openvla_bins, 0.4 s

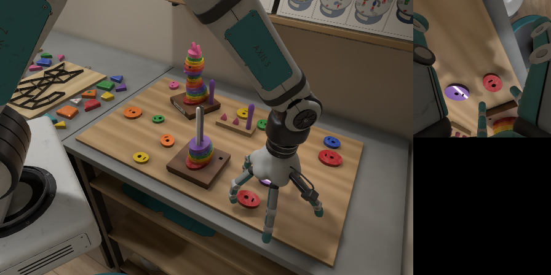R 133 132 661, -7 74 67, -90 -34 28, 158, tips 0 -118 127, 109 -36 131, 42 58 147, -42 58 147, -109 -36 131. Base. Camera 570, 3 -76 -65

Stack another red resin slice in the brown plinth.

118 116 109 126 205 193 254 128 128 128 128 128 128 128 128 128 128 128 128 128 128 128 128 128 128
